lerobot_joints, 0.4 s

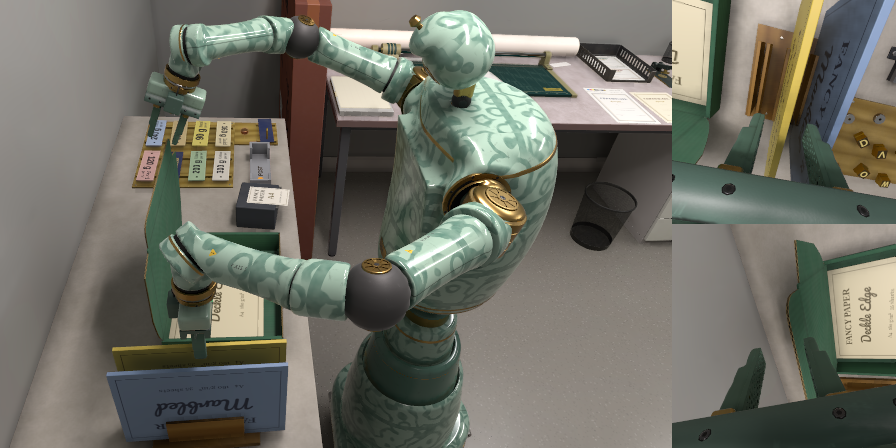R joints 114 17 -97 62 123 -99 -14, 636 -121 1210, 35 1 -94, -94 1 -35, 40. L joints 108 45 -112 82 130 -95 64, 537 306 1054, 0 0 -100, -1 100 0, 40. Torso joints 384. Base. Camera 436 915 1823, -14 -76 -63, -99 11 9
{"right_j1.pos": 114.1, "right_j2.pos": 17.0, "right_j3.pos": -97.5, "right_j4.pos": 62.3, "right_j5.pos": 123.0, "right_j6.pos": -98.5, "right_j7.pos": -14.4, "right_grip.pos": 37, "left_j1.pos": 108.3, "left_j2.pos": 45.1, "left_j3.pos": -111.6, "left_j4.pos": 82.5, "left_j5.pos": 129.9, "left_j6.pos": -95.2, "left_j7.pos": 64.1, "left_grip.pos": 36, "t1.pos": 384.4, "forward.pos": 0.0, "left.pos": 0.0, "turn_left.pos": 0.0}

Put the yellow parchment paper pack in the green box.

{"right_j1.pos": 114.1, "right_j2.pos": 17.0, "right_j3.pos": -97.5, "right_j4.pos": 62.3, "right_j5.pos": 123.0, "right_j6.pos": -98.5, "right_j7.pos": -14.3, "right_grip.pos": 37, "left_j1.pos": 104.9, "left_j2.pos": 45.2, "left_j3.pos": -111.5, "left_j4.pos": 82.6, "left_j5.pos": 126.4, "left_j6.pos": -91.7, "left_j7.pos": 63.1, "left_grip.pos": 36, "t1.pos": 384.4, "forward.pos": 0.0, "left.pos": 0.0, "turn_left.pos": 0.0}
